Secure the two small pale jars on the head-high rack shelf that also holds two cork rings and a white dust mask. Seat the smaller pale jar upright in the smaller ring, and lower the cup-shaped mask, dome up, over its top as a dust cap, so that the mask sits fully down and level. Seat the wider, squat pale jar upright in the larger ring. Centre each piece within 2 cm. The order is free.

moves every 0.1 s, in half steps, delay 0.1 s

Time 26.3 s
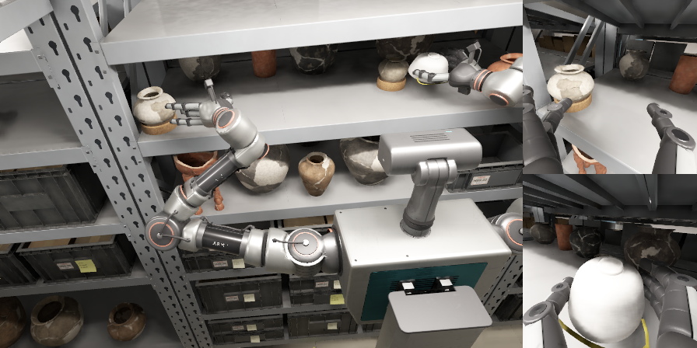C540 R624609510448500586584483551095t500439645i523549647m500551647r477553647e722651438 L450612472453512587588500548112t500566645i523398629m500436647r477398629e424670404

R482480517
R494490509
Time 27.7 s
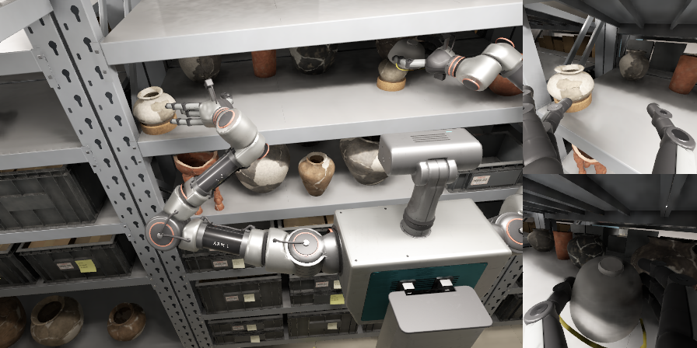C540 R612607528447499585584483552092t500441645i523548647m500550647r477552647e711647451 L450612472453512587588500548112t500566645i523398629m500436647r477398629e424670404

R476512540494500494500
R487514521487500492500t500505500i500499500m500496500r500497500
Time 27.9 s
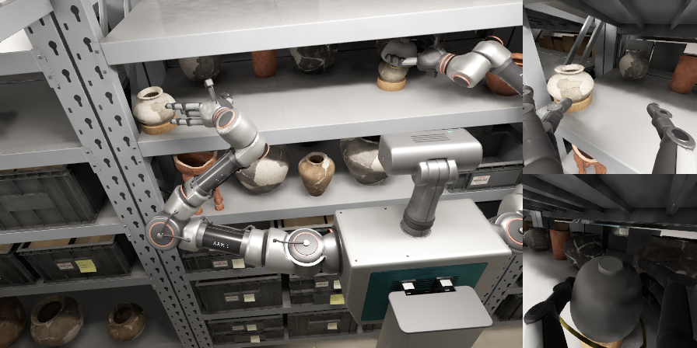C540 R610608533447500585583483553092t500441645i523548647m500550647r477552647e709646453 L450612472453512587588500548112t500566645i523398629m500436647r477398629e424670404

R494514509487500492500
R498514504489500491500
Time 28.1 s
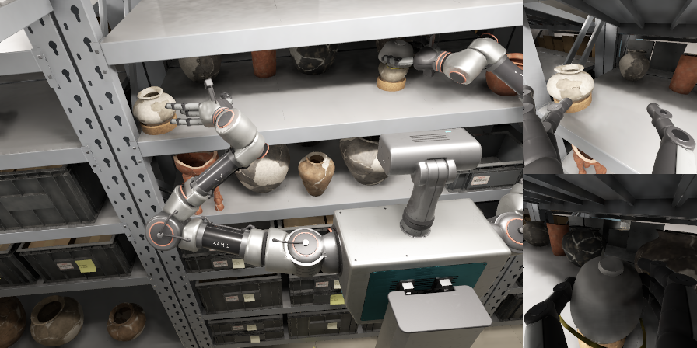C540 R608610535447507584583483554091t500441645i523548647m500550647r477551647e706645454 L450612473453512587588500548112t500566645i523398629m500436647r477398629e424670404

R498514501490500492500t500503500
R498512501489500495500t500502500
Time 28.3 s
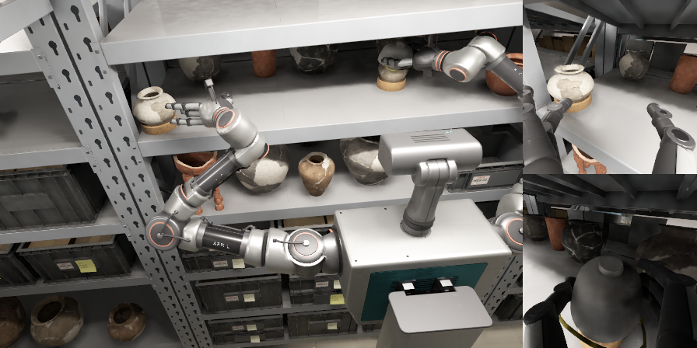C540 R608612535447513584582482554090t500442645i523548647m500549647r477551647e705644455 L450612472453512587588500548112t500566645i523398629m500436647r477398629e424670404

R498512504491500494500m500497500
R498510504493500493500t500501500i500501500r500498500
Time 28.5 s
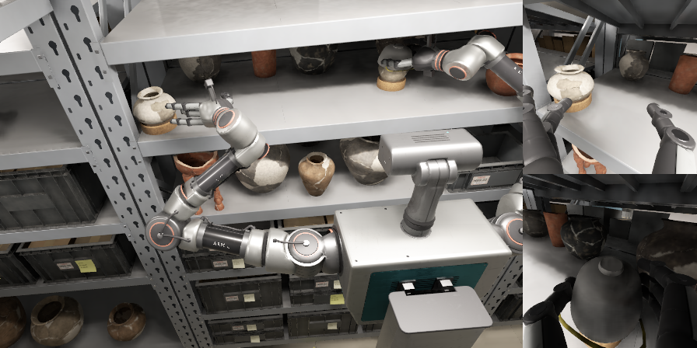C540 R608613535447516583582483555090t500441645i523548647m500549647r477551647e705644455 L450612472453512587588500548112t500566645i523398629m500436647r477398629e424670404

R500512500
R500516500r500499500
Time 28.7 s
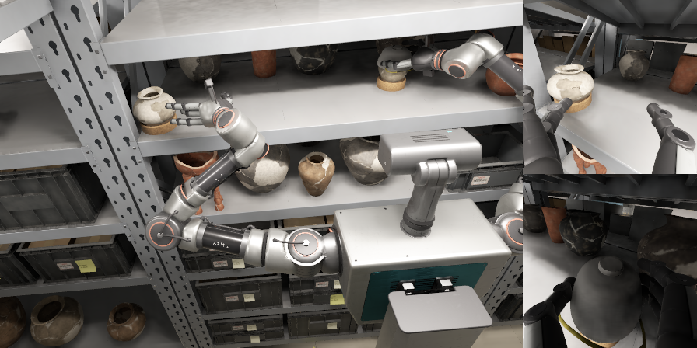C540 R608614535448519583581482555090t500441645i523548647m500549646r477551647e704643456 L450612472453512587588500548112t500566645i523398629m500436647r477398629e424670404

R501516502498500501500
R500514500m500498500
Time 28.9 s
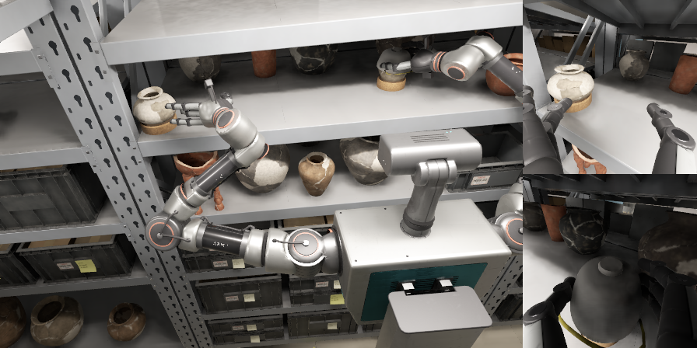C540 R608616536448520583581482555090t500441645i523548647m500549646r477551647e704644456 L450612472453512587588500548112t500566645i523398629m500436647r477398629e424670404

R500508500t500501500
hold
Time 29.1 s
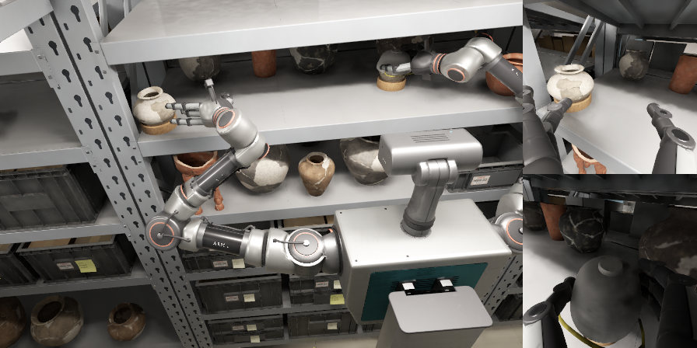C540 R608617535448520583581483556090t500441645i523548647m500549646r477551647e705645456 L450612472453512587588500548112t500566645i523398629m500436647r477398629e424670404

hold
hold
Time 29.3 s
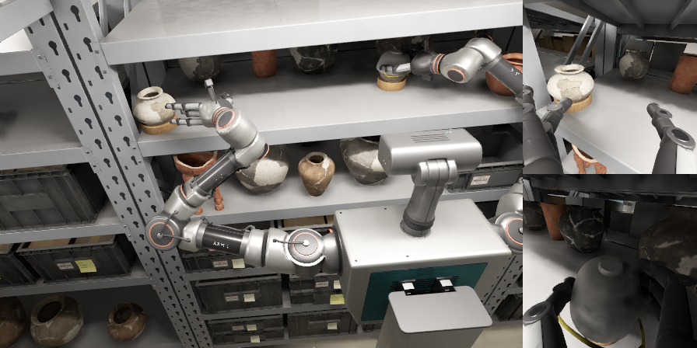C540 R608617535448520583581483556091t500441645i523548647m500549646r477551647e705645456 L450612472453512587588500548112t500566645i523398629m500436647r477398629e424670404

R501502502m500499500
R500504500t500501500
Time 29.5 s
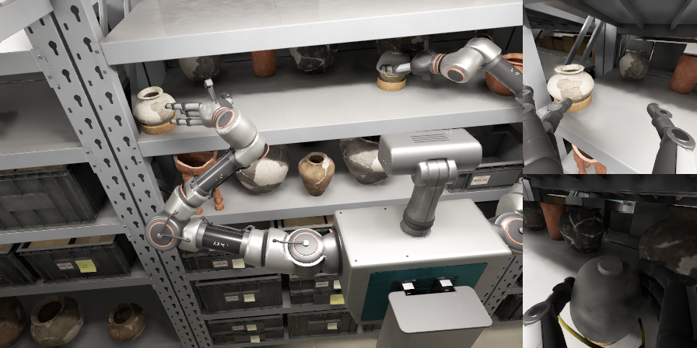C540 R608617535448520583581483556091t500440645i523548647m500549646r477550647e705645456 L450612472453512587588500548112t500566645i523398629m500436647r477398629e424670404

Rt500499500m500501500r500501500
R500502500t500499500i500502500m500501500r500502500
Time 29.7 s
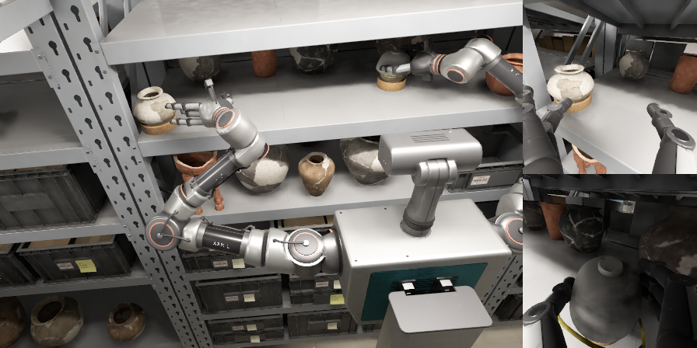C540 R608618535448520583581483556091t500440645i523548647m500549646r477551647e705645456 L450612472453512587588500548112t500566645i523398629m500436647r477398629e424670404

R500502500t500498500i500503500m500502500r500502500
R500504500t500497500i500504500m500503500r500503500
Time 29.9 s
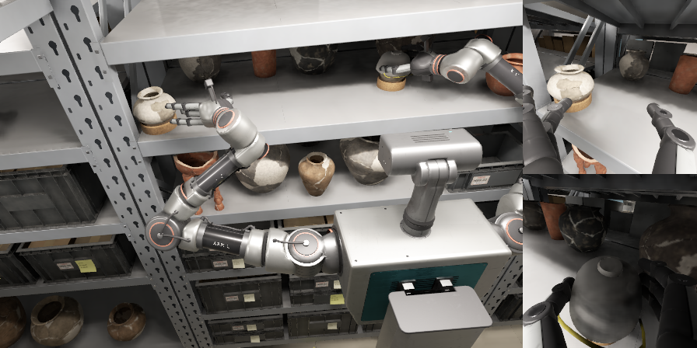C540 R608618535448520583581483555094t500439644i523550647m500550646r477552647e705645456 L450612472453512587588500548112t500566645i523398629m500436647r477398629e424670404

Rt500495500i500508500m500507500r500506500
R500502500t500492500i500513500m500513500r500511500
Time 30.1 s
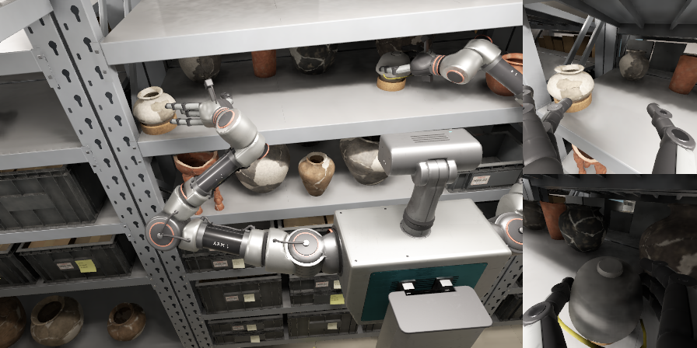C540 R608618535448520583581483555099t500437645i523553647m500553647r477554647e705645456 L450612472453512587588500548112t500566645i523398629m500436647r477398629e424670404

R500504500t500489500i500516500m500515500r500512500
R502502499t500489501i500515500m500513501r500515500
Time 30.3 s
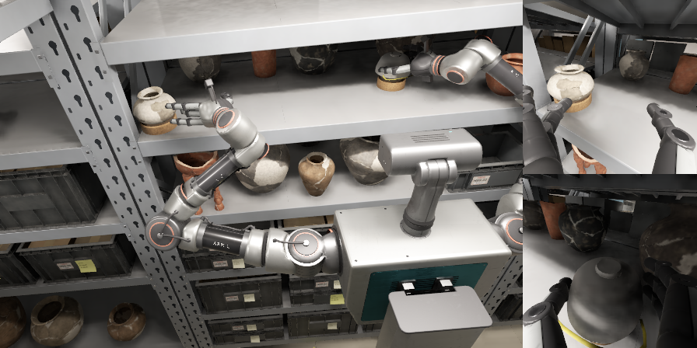C540 R608619535448520583581483555114t500431645i523563647m500563647r477562647e705646456 L450612472453512587588500548112t500566645i523398629m500436647r477398629e424670404

R507494488t500493500i500510499
R515488476m500506500
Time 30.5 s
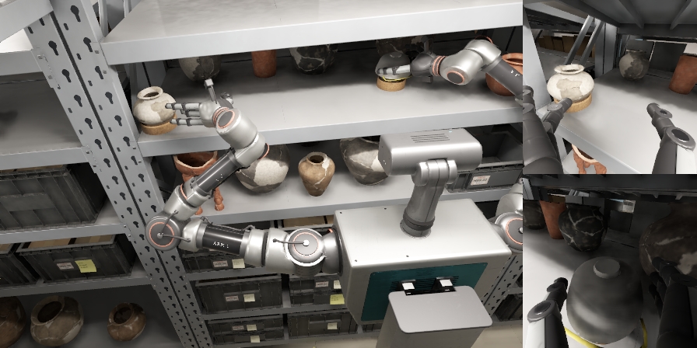C540 R609618535448520583581483555126t500424645i523572647m500570647r477572647e706646455 L450612472453512587588500548112t500566645i523398629m500436647r477398629e424670404

R526488456t500501500i500502500
R536492442
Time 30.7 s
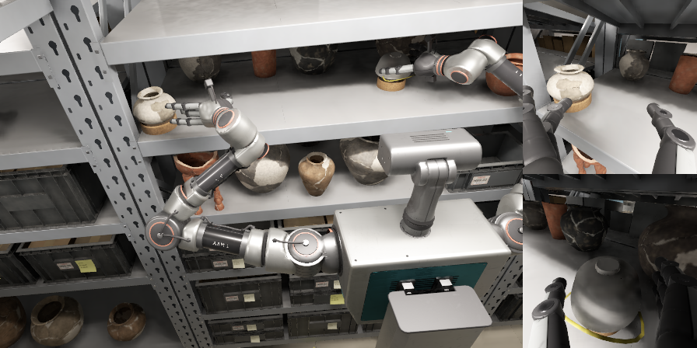C540 R611617530448520583581482555126t500425645i523573647m500573647r477573647e708646453 L450612473453512587588500548112t500566645i523398629m500436647r477398629e424670404

R542494426
R546494418e546506447
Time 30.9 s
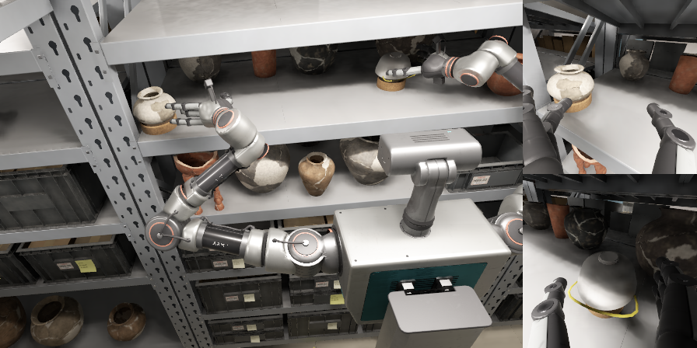C540 R614616524448519583581483555126t500425645i523574647m500573647r477573647e711646451 L450612472453512587588500548112t500566645i523398629m500436647r477398629e424670404

R541494414e544504444
R537496412
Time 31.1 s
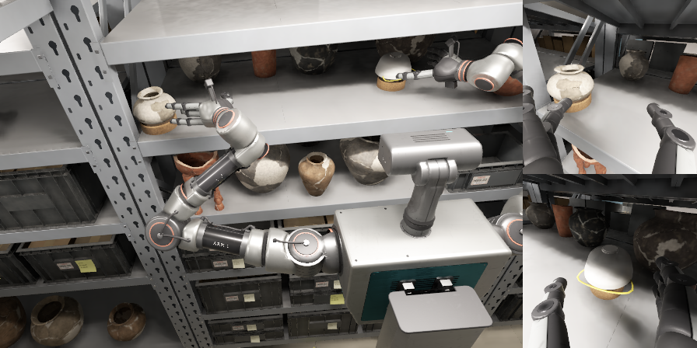C540 R621616512448519583582483555126t500425645i523574647m500573647r477573647e718647441 L450612472453512587588500548112t500566645i523398629m500436647r477398629e424670403

R530498412
R525500416
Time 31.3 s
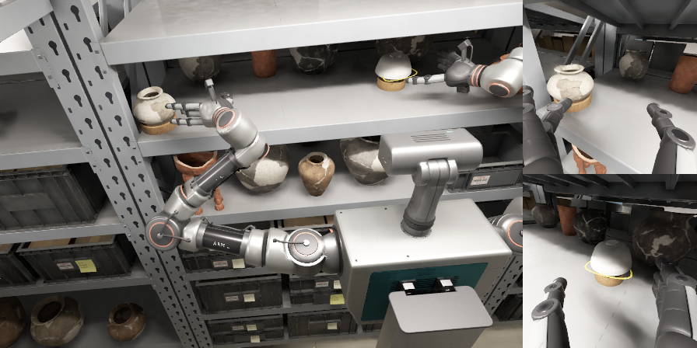C540 R624615505448519583582483555126t500425645i523574647m500573647r477573647e721648439 L450612472453512587588500548112t500566645i523398629m500436647r477398629e424670403

R522500432
R518500452
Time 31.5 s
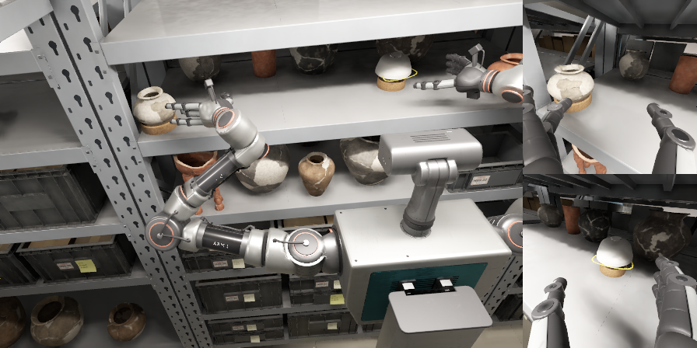C540 R626615496448519583582482555126t500425645i523574647m500573647r477573647e724650434 L450612472453512587588500548112t500566645i523398629m500436647r477398629e424670403

R510500476
hold
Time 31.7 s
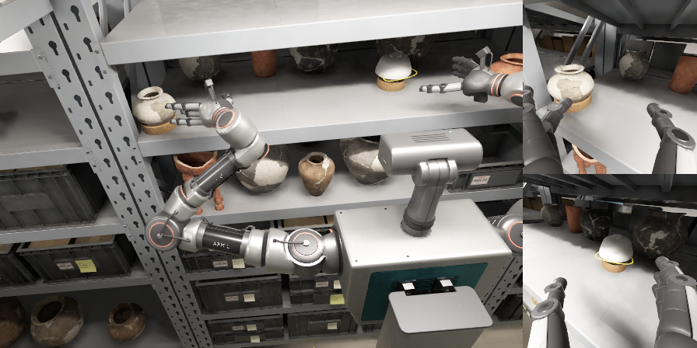C540 R628615491448519583581482555126t500425645i523574647m500573647r477573647e726651430 L450612472453512587588500548112t500566645i523398629m500436647r477398629e424670403

hold
hold
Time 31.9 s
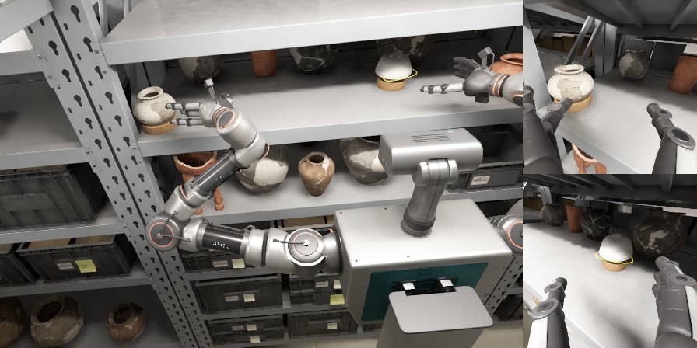C540 R628615491448520583581483555126t500425645i523574647m500573647r477573647e726651430 L450612472453512587588500548112t500566645i523398629m500436647r477398629e424670404

hold
hold
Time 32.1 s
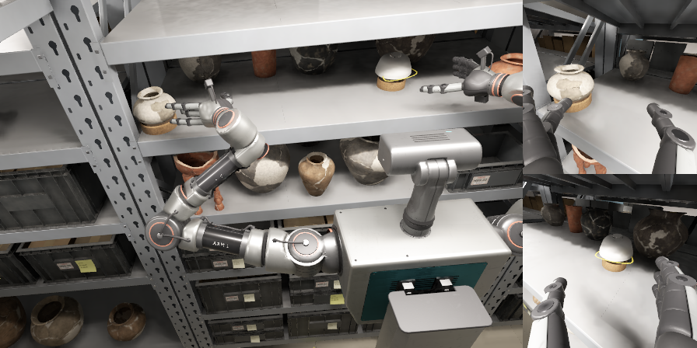C540 R628615491448520583581483555126t500425645i523574647m500573647r477573647e726651430 L450612472453512587588500548112t500566645i523398629m500436647r477398629e424670404

hold
hold
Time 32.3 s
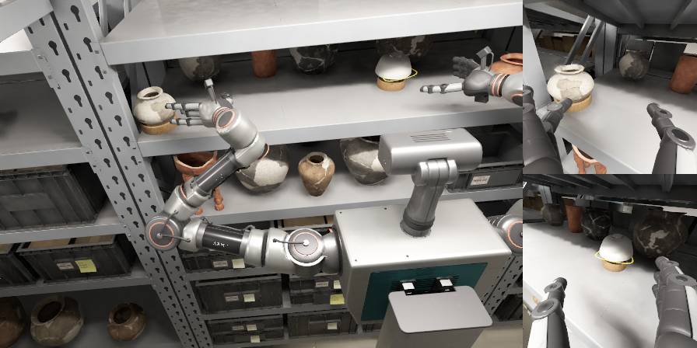C540 R628615491448520583581483555126t500425645i523574647m500573647r477573647e726651430 L450612472453512587588500548112t500566645i523398629m500436647r477398629e424670404

hold
hold
hold
